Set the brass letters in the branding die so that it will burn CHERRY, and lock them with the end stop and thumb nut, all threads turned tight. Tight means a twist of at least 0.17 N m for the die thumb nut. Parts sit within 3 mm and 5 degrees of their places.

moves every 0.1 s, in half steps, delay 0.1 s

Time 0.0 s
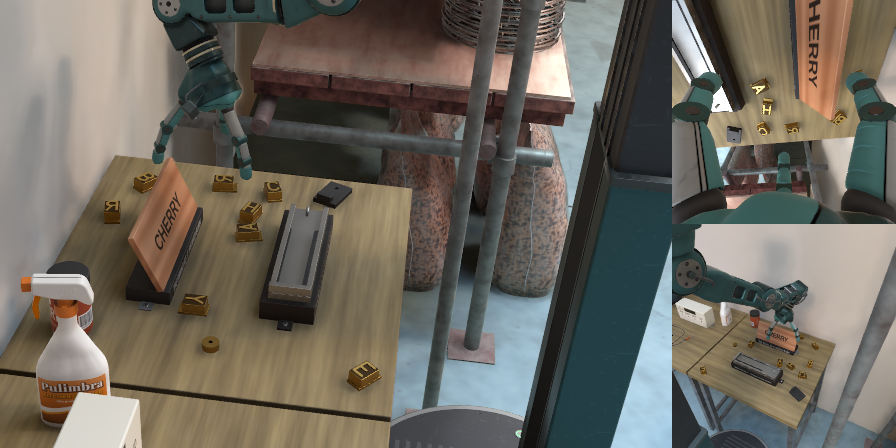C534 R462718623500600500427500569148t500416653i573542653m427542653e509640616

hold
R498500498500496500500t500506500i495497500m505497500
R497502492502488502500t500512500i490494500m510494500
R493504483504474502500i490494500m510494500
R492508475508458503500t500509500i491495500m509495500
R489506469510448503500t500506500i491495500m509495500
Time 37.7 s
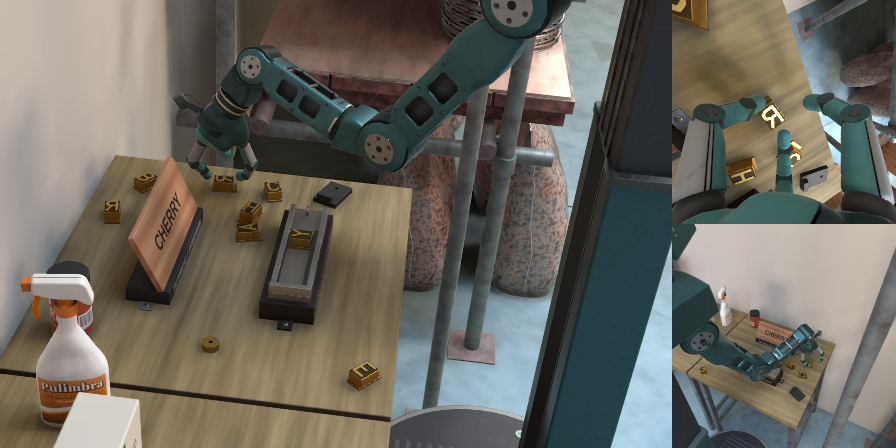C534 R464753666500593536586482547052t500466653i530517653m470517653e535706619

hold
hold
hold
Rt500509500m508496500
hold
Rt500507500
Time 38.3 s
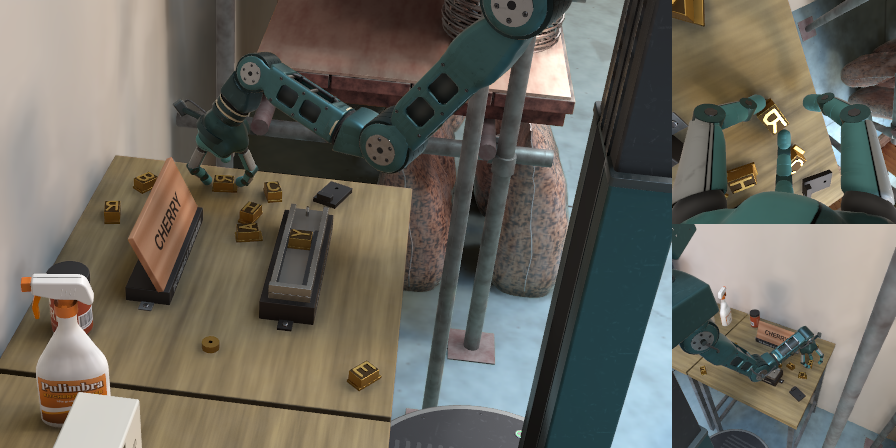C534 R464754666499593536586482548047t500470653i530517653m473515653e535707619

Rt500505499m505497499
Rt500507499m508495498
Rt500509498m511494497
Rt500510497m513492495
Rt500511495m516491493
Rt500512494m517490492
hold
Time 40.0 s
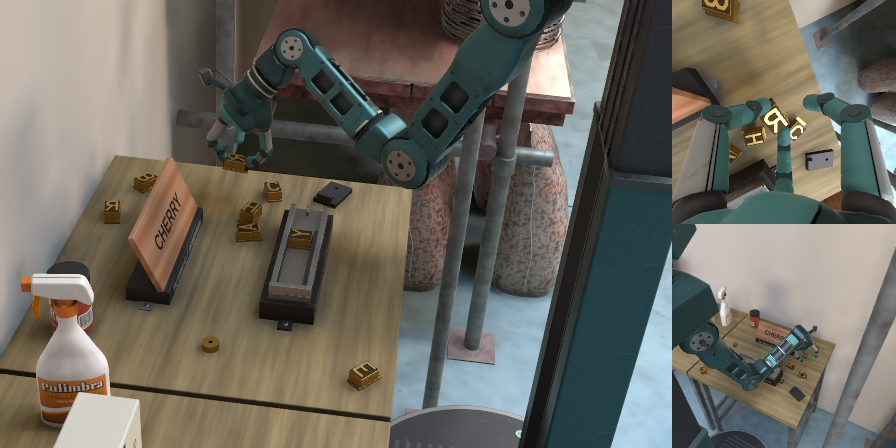C534 R473735655479594526587506549043t500473652i530517653m476514653e549714614

R571486416491506507500
R572496412494508499500
R570504412499508490500
R565508417504508482500
R554514426512510471500
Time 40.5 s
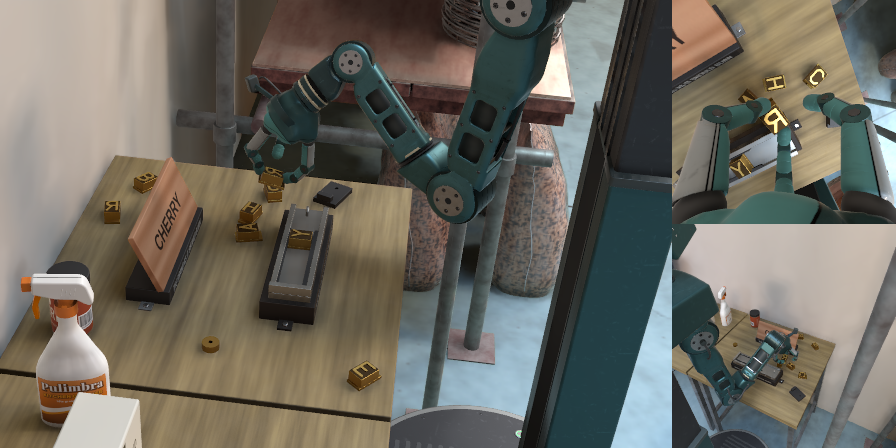C534 R492733633479595523589509544043t500473652i530517653m476514653e566719599

R545518438517512463500
R532520457517510469500
R518520473512506481500
R509518487505502490500
R502512496
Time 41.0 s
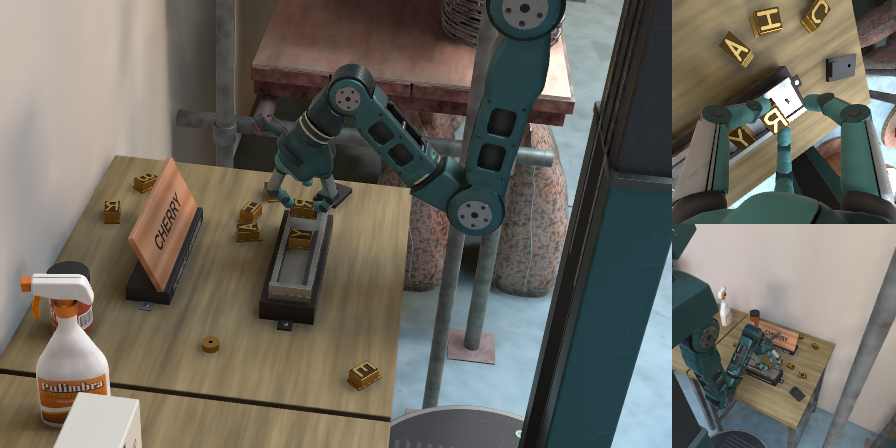C534 R502738621504593536591482536043t500473652i530517653m476514653e569719597

R500506500498500500500
hold
hold
hold
R500500498
R500504498498500502500
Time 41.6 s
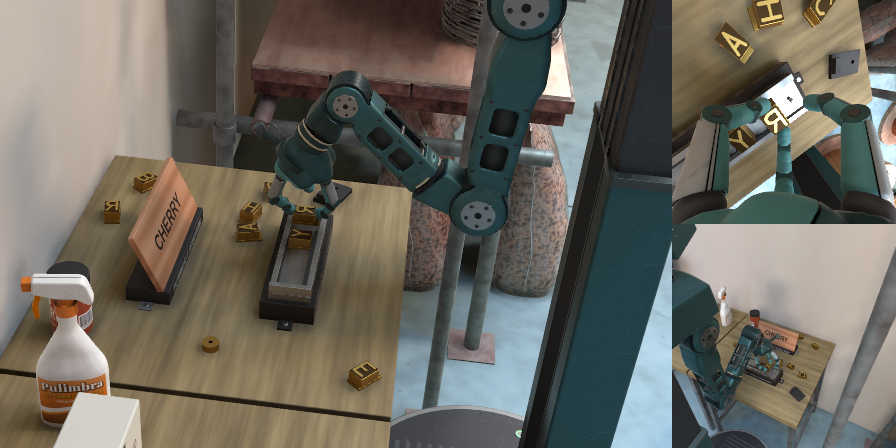C534 R502739620505593536591482536043t500473652i530517653m476514653e569719596

R502508498
R502512498498500502500
R500512496
R500510496
R499504488
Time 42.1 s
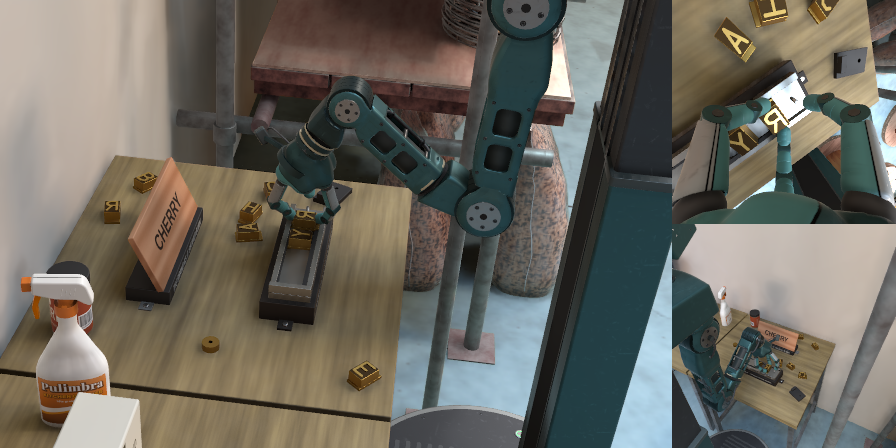C534 R502742620504594534592483536043t500473652i530517653m476514653e572719596

R498500478
R497500470
R495500465
R495500463
R497500466t500504500m503498499
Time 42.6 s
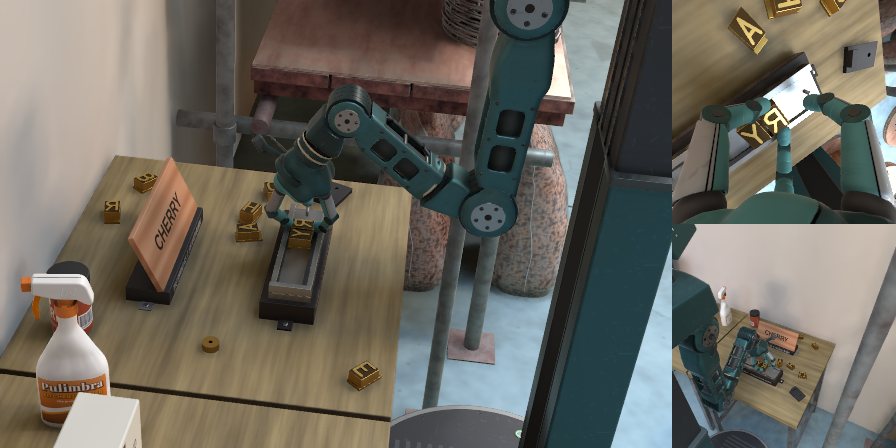C534 R501743613504594534592483536043t500473652i530517653m476514653e572719596

R496500472t500505500m504498499
R498500480t500507500m505497499
R499502488t500510498m508495498
Rt500511497m511494497
Rt500512495m513492495
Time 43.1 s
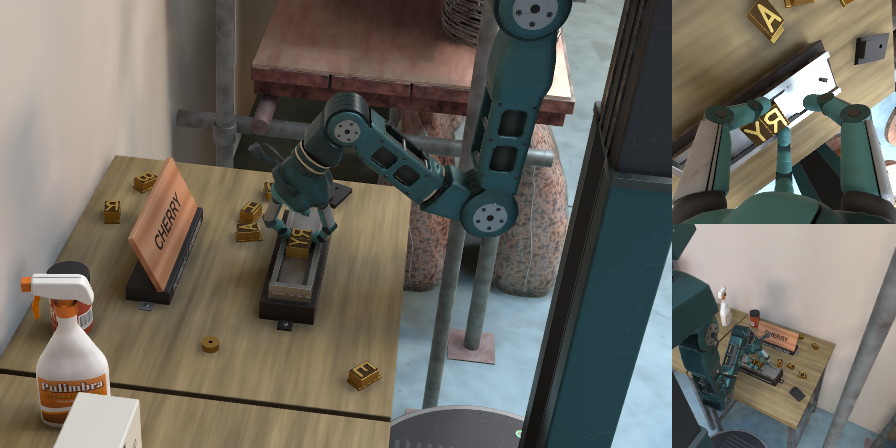C534 R500742607503594534592483536043t500473654i530517653m475514653e571719596

hold
Rt500501499m502499499
Rm501500500
R500500502t500500501m499500500
R500492502t500499500i501501500m499501500
R500480502t500499500i502501500m498501500
R492460503498500504500t500498500i503502500m498501500
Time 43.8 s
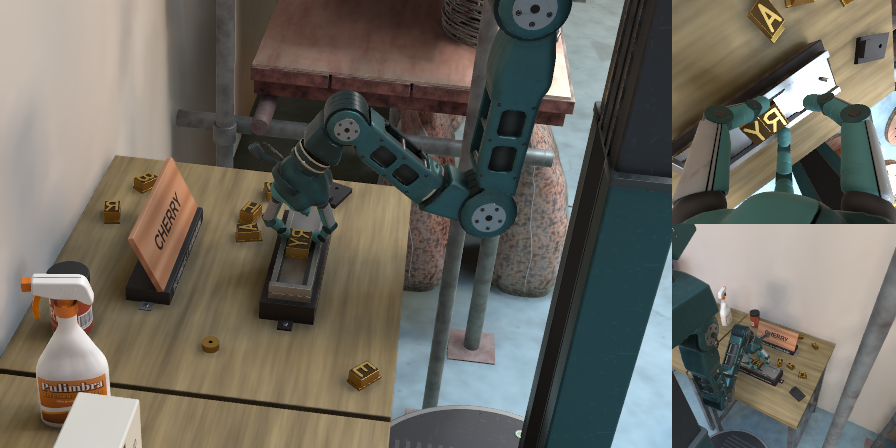C534 R500741607504594534592483536046t500471654i531518653m474515654e570719596

R481444508493500511500t500494500i506503500m495503500
R460432517484502523500t500493499i504502500m496502499
R444426523477502532500t500496499i501501500m498501499
R429426528475502536500t500499499i498499500
R419432531477502536500i496498500
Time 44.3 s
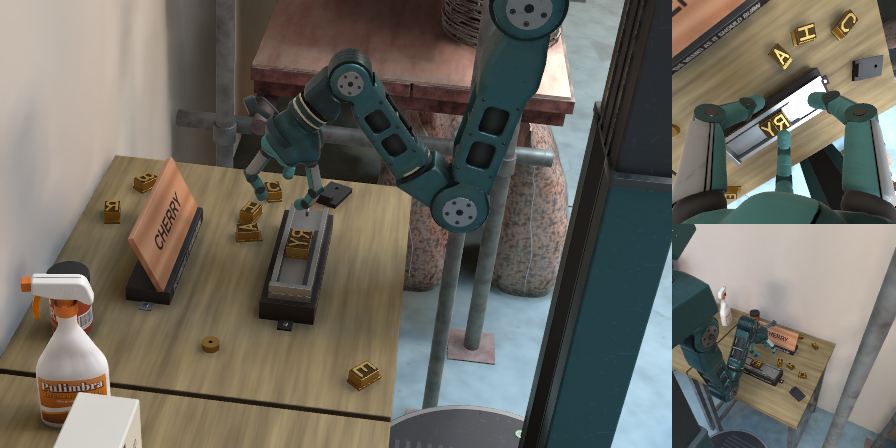C534 R488723612483597519593509536056t500465653i534520653m470517653e558718599

R407450534482504529500i496498500
R398470538486506519500i496498500
R390486539491508511500
R386496539493510507500
R387502537495510508500
